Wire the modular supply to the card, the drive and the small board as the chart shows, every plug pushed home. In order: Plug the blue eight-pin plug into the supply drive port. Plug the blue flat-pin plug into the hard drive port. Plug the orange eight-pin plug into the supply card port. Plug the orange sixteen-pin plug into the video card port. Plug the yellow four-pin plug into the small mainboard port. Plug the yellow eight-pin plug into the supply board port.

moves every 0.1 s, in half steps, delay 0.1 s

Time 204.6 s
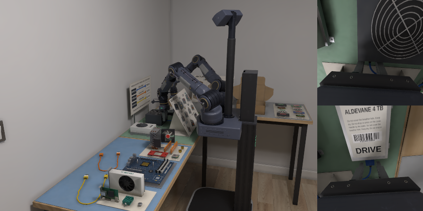C515 R537675859512599495535500594038e584568835 L510678784509600497535500594031e530570730

R505400494e533452481 L508442494489500468500
R499406496 L493436498491500477500
R488416487500504500500 L477434492494504485500
R468422464501508502500 L461434477494508489500
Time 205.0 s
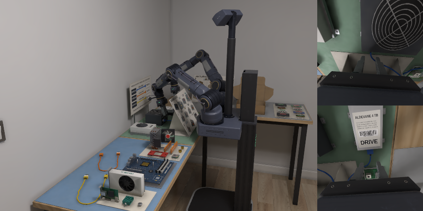C515 R537655858512599495536500593038e590557831 L510665783528595489535500594031e525572728

R457430442501510502500 L453436463496510495500
R453440430501512502500 L452438451500512503500
R451446424501514502500 L450440445500514507503
R449448418501516502500 L449440441499516508500
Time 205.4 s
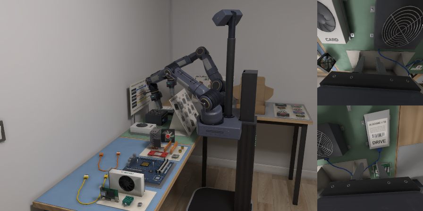C515 R528641845510599495543500590038e589551824 L500652775528595485543501590031e523570723

R448454416501516502500 L450444440500516510500
R450456415500516503500 L450444440503516510500
R450458412500516503503 L451444437503516510500
R452462411501516502500 L454448435503516510500
